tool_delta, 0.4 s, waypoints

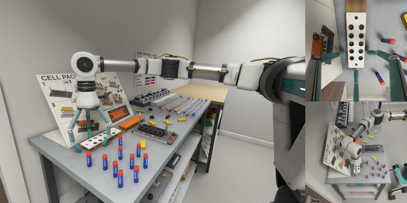R -224 302 467, 0 100 0, 49 0 -87, 83, tips 0 -48 199, 41 24 199, -41 24 199. Base. Camera 325, 1 27 96, 100 -5 0

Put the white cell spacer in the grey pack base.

R500500500500500500490t500505500i496497500m504497500 B500500500
